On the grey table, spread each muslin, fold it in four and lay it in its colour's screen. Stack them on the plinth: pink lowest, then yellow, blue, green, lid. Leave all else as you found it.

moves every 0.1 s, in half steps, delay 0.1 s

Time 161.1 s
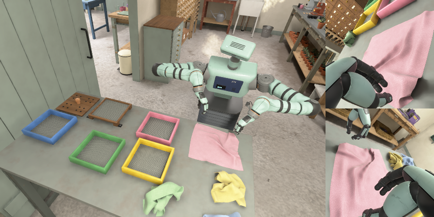C539 R569678470500600500538500408038t513514605i518564605m503565606e503648538 L624696445500600500586500551011t513472605i518449605m503448605e718656458

hold
L502496501500502500500
hold
L500498503
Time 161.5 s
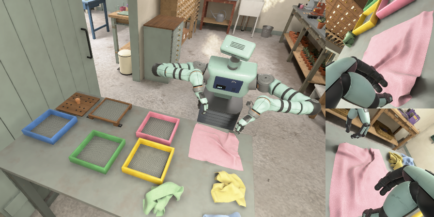C539 R569678470500600500538500408038t513514605i518564605m503565606e503648538 L624696446501600500586499551012t512473605i518449605m503448605e718656458

L500500503
L502506507501496498500
L504514511503492497500
L504524514504490495500
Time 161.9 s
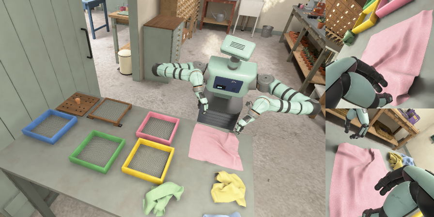C539 R569678470500600500538500408038t513514605i518564605m503565606e503648538 L625698447502600501585498553012t512473605i518449605m503448605e718657458

L507534516505488494500
L508536519505486494500
L506534518505486494500
L501524508503490497500
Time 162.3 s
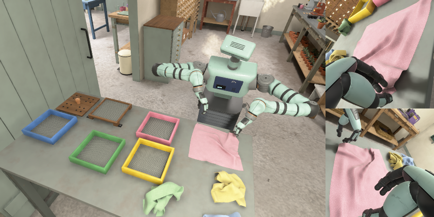C539 R569678470500600500538500408038t513514605i518564605m503565606e503648538 L626706450506600505579492561012t512473605i518448605m503448605e716659457

L497516500
L496510499
L496508499
L498506499
